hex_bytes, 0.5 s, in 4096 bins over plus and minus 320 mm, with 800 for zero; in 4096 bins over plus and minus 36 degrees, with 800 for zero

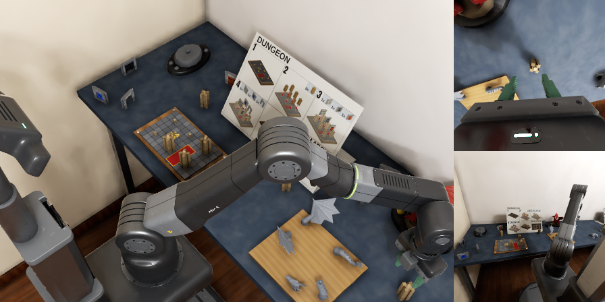R 427 1154 531, -1 100 0, 45 0 -89, 52. Base. Camera 1271, -1 79 62, 100 1 0

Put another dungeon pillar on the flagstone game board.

83C8768737FB80782585D800800800
